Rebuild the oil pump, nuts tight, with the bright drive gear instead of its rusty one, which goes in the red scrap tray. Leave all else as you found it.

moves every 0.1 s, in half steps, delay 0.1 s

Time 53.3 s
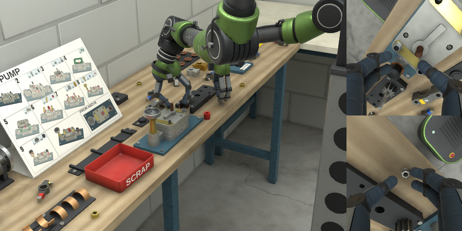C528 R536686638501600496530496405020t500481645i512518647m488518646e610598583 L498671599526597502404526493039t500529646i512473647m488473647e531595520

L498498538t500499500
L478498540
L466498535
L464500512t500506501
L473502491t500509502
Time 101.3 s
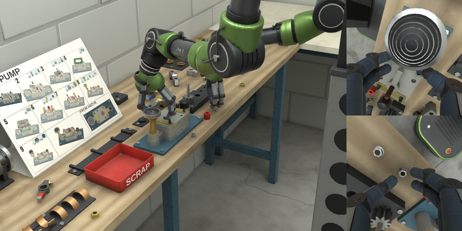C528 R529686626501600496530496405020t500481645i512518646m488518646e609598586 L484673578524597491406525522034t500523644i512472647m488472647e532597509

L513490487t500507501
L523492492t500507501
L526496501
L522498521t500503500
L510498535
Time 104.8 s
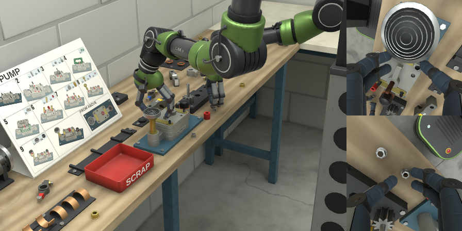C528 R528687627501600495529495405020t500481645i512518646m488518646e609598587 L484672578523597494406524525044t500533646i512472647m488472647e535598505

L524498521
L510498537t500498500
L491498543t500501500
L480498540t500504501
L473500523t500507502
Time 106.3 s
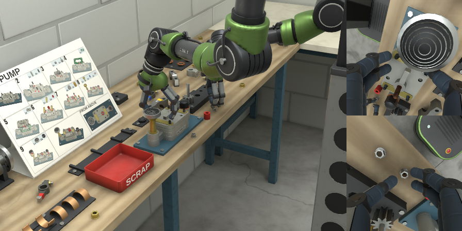C528 R529686626501600496530495405020t500481645i512518646m488518646e609598587 L487672577523597493406524525046t500535646i512472647m488472647e535598505

L482498550t500497499
L474500531t500504501
L473500509t500508502
L476498481t500512503
L488500460t500512503
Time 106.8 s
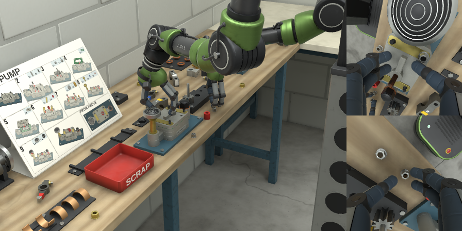C528 R529687627501600495529495405020t500481645i512518646m488518646e609598587 L484671584524597494406525525033t500522644i512472647m488472647e532597511

L504502448t500512502
L518504448t500509501
L530506465t500503500
L531504491t500498500
L522498521t500495500
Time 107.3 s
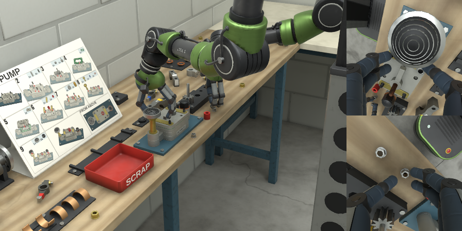C528 R528687626501600496530495405020t500481645i512518646m488518646e609598586 L485672577524597494406524525047t500536646i512472647m488472647e535598504

L510500537t500494500
L493498547t500495500
L479498548t500499500
L472500531t500505501
L471500507t500509502
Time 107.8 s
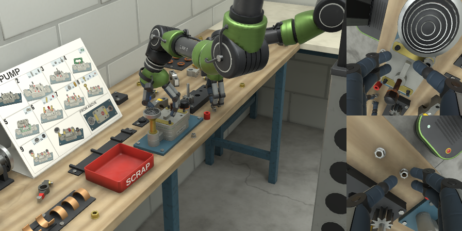C528 R529686626501600496529496405020t500481645i512518646m488518646e609598587 L487671582524597493406524525033t500522644i512472647m488472647e533597509

L476498481t500512502
L488500458t500513502
L504502446t500512501
L520504450
L528504467
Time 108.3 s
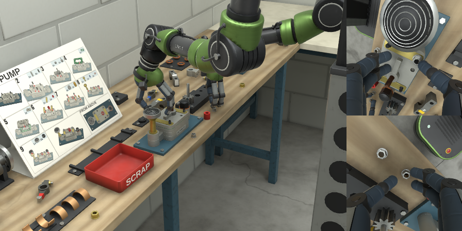C528 R528687627501600495529495405020t500481645i512518646m488518646e609598587 L483671580523597494406524526047t500536646i512472647m488472647e534598506

L529500493t500497500
L520498520t500496500
L510500537t500495500
L493500547t500496500
L480498550
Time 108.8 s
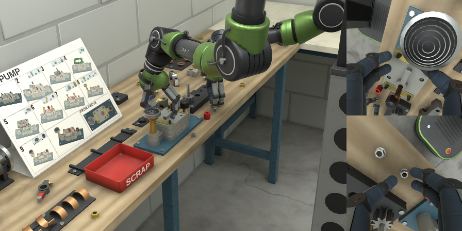C528 R528686626501600496530496405020t500481645i512518646m488518646e609598586 L487672578524597493406525524041t500530645i512472647m488472647e535598505

L472500531
L471500507t500509502
L478500478t500510502
L490500459t500508502
L507500451t500504501
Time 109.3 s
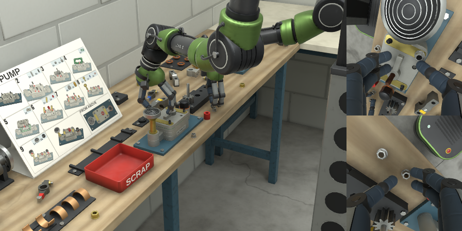C528 R528687627501600495529495405020t500481645i512518646m488518646e609598587 L483671583524597493406525525042t500531646i512472647m488472647e532597509

L521498456
L529498475t500498499
L528498499t500496499
L518498522t500496499
L508500537t500496500
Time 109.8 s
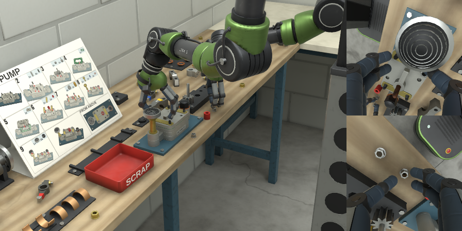C528 R529686626501600496529495405020t500481645i512518646m488518646e609598586 L486671577524597494406524525044t500533646i512472647m488472647e535598504

L491498545t500498500
L479498544
L473500525t500506501
L471500505t500509502
L480500478t500510501
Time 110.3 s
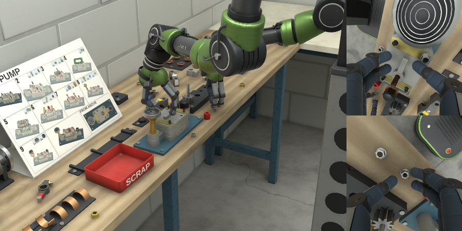C528 R529687627501600495529495405020t500481645i512518646m488518646e609598587 L485671584524597494406525525034t500523645i512472647m488472647e532597511

L490500459t500509501
L507500451
L519500454
L527500475t500498500
L528500497t500497500
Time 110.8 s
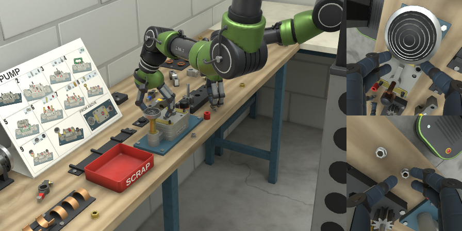C528 R528687626501600496529495405020t500481645i512518646m488518646e609598587 L484671577524597494406525525046t500535646i512472647m488472647e535598505

L520498522t500496500
L510500537t500496500
L495498548t500497500
L487498547
L486500535t500505501
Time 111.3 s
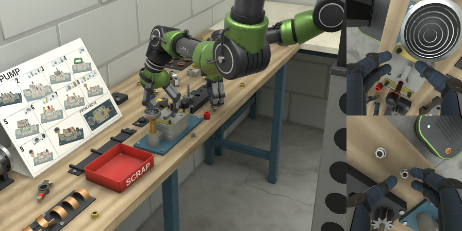C528 R529686626501600496529495405020t500481645i512518646m488518646e609598587 L487671580524597493406525525035t500524645i512472647m488472647e534598507

Lt500507501
Lt500506501
Lt500502500
hold
Lt500499500
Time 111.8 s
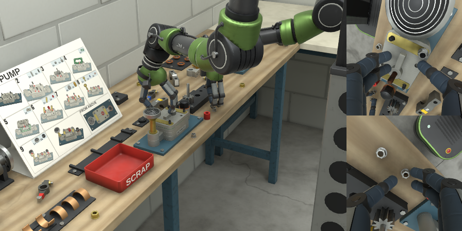C528 R528687627501600495529495405020t500481645i512518646m488518646e609598587 L485671585524597493406525525041t500530646i512472647m488472647e532597511

L500496500t500495500i500504500m500505500
L496490498502496504500t500489500i500505500m500506500
L490482497501490508500t500494500i500505500
L485486492502482514500t500494500i500505500m500506500
L479494490502474518500t500497500i500505500m500505500
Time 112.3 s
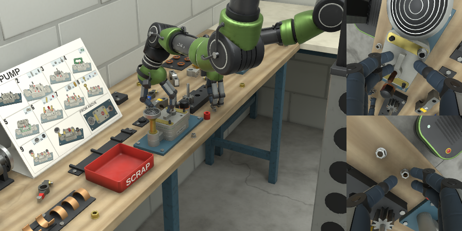C528 R528687627501600495529495405020t500481645i512518646m488518646e609598587 L485670585522597495405522523028t500522646i512477647m488477647e532597510

L475504487502470520500i500501500m500502500
L473508487504468523500t500494498i500503499m500504499
L475512487502470520500t500499500i500502500m500501500
L479516488502474518500
L485518492501482512500
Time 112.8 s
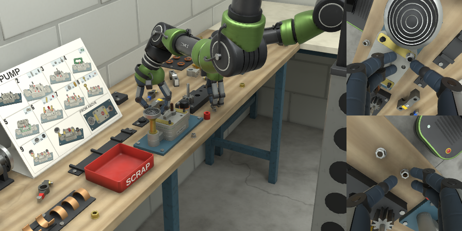C528 R529687627501600496529495405020t500481645i512518646m488518646e609598587 L480671583510599499401510506019t500517645i512480646m488482647e533597509

L492520495501490508500t500501500i500501500
hold
hold
hold
L502500498
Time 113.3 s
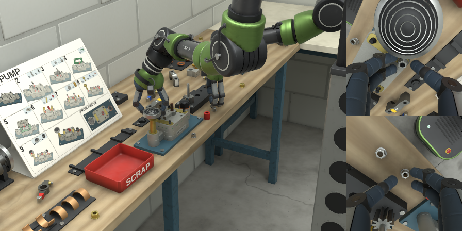C528 R528687627501600496529495405020t500481645i512518646m488518646e609598587 L478674582505600500400505498020t500519645i512482647m488482647e533597509

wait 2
Lt500495500i500505500m500506500
hold
Li500505500m500506500
Lt500495500i500505500m500506500
Lt500495500i500505500m500506500
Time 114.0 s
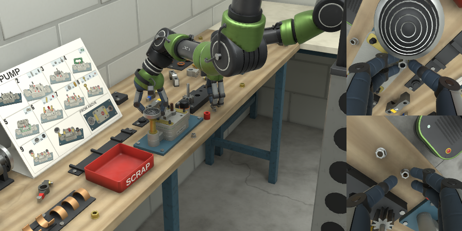C528 R529687627501600496529495405020t500481645i512518646m488518646e609598587 L478674582505600500400505498011t500514645i512486647m488487647e533597509

Lt500495500i500505500m500506499
Lt500499500i500505500m500501499
Lt500501500i500505500
Lt500498499i500501499m500502499
Lt500494498i500502499m500506499
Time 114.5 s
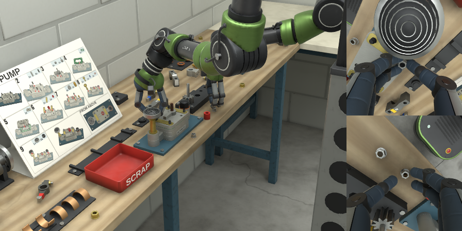C528 R529687627501600495529495405020t500481645i512518646m488518646e609598587 L478674582505600500400505498005t500512646i512492647m488489647e534597509

Lt500491497i500503498m500507498
hold
L500498498500488500500t500494497i500504498m500507497
L502498498500466500500t500494497
L502498496500446500500
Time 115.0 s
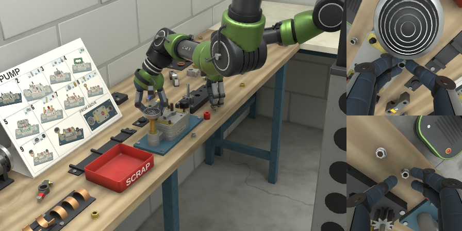C528 R528687627501600495529495405020t500481645i512518646m488518646e609598587 L478674582505600500400505497002t500510645i512492646m488490647e533597509

L502498496500432500500
L500496496500436500500
L500494498500450500500
L500488498500468500500
L502482498
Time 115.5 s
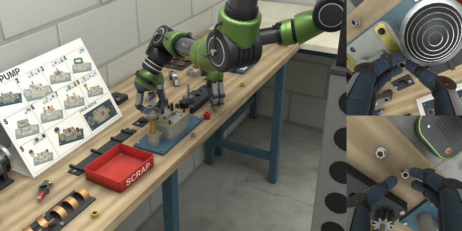C528 R529687627501600495529495405020t500481645i512518646m488518646e609598587 L478673582504600502409505459001t500510645i512492646m488491647e531596514

L502476498
L502472498
L502474498
hold
L500490498
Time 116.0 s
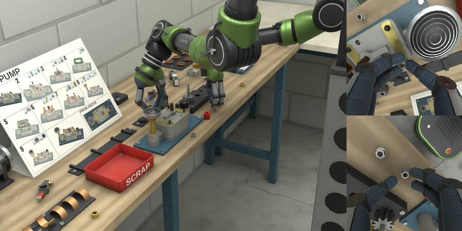C528 R529687627501600496529495405020t500481645i512518646m488518646e609598587 L478669582504600502411505454001t500510645i512492646m488491647e531596514

hold
hold
hold
L504474498
L509450495500498500500
L524422484500492500500
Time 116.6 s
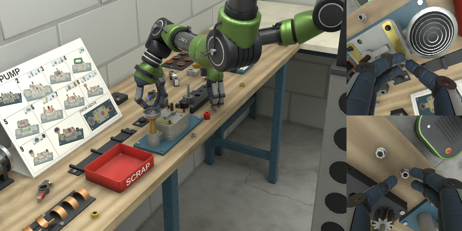C528 R528687627501600495529495405020t500481645i512518646m488518646e609598587 L478667582504600502411505454001t500510645i512492646m488491647e532597513

L541412470500484500500
L567438453500476500500
L587476441500470500500t500493497i500504498
L589530439498468500500t500492497i500505498m500508497
L581570444498470500500
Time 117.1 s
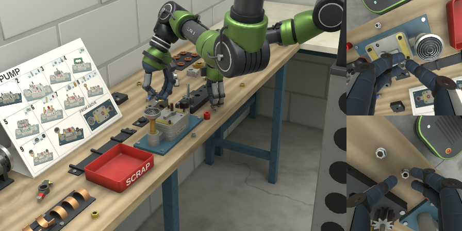C528 R529687627501600495529495405020t500481645i512518646m488518646e609598587 L488656575503600503418505443001t500510645i512492646m488491647e537598504

L563602457498476498500
L548618465500482498500t500495498i500503499m500506498
L535624478500488500500
L524622483500492500500t500494498i500504498m500507497
L515606490t500493498i500505498m500508497
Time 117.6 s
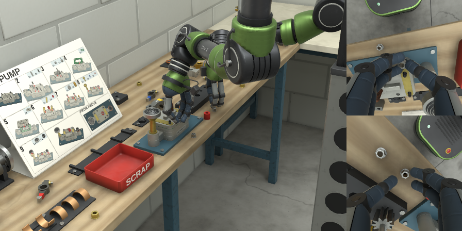C528 R528687627501600496529495405020t500481645i512518646m488518646e609598587 L499676568503600503427504432001t500510645i512492646m488491647e539599500

L509584493t500492497i500506498
L506558497
L504540496
L502524498t500495498i500503499m500506498
hold
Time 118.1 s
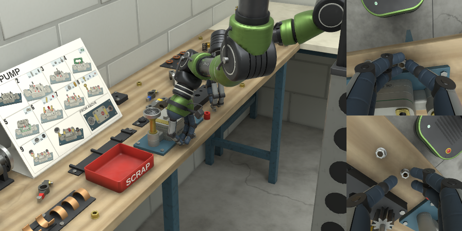C528 R529687627501600496529495405020t500481645i512518646m488518646e609598587 L500690567503600503428504431001t500509645i512492646m488491647e538598503

hold
Lt500494498i500504498m500507497
Li500505498m500508497
Lt500493497m500508496
Lt500494497m500507497
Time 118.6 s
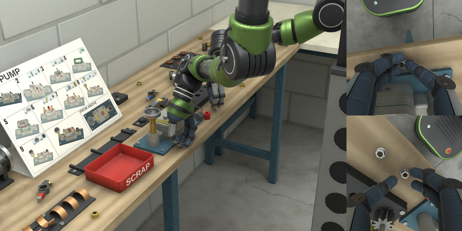C528 R529687627501600496529495405020t500481645i512518646m488518646e609598587 L500691567503600503427504431001t500509645i512492646m488491647e538598504

Lt500498499i500501499m500502499
Lt500501500i500499500m500499500
Lt500503500i500498500m500497500
Lt500504500i500497500m500496500
Lt500505500i500495500m500496500
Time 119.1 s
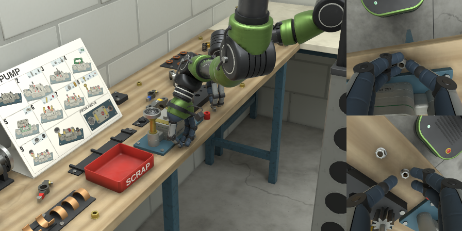C528 R529687627501600495529495405020t500481645i512518646m488518646e609598587 L500691567503600503427504431005t500511645i512490646m488488647e538598504

Lt500512501i500489500m500489500
Lt500513501i500490500m500489500
Lt500513501i500493500m500492500
Lt500510501m500498500
Lm500501500
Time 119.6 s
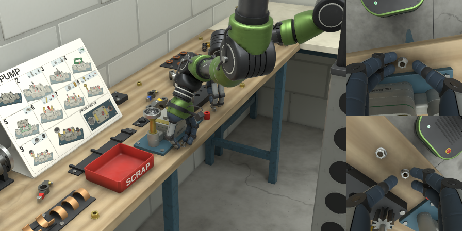C528 R529687627501600495529495405020t500481645i512518646m488518646e609598587 L500691567503600503427504431027t500522645i512480646m488478647e538598504

Lm500502500
L500498498t500503501
L500490496
L500480496t500501501
L502474498t500497501
L502468500t500495500
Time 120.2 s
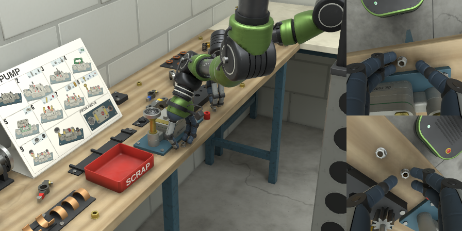C528 R528687627501600495529495405020t500481645i512518646m488518646e609598587 L500689567503600503427504431030t500526646i512479646m488480647e538598503

L502452500
L500430500500502500500t500497499
L497400506500510500500
L495376511500522500500
L489368523500544502500
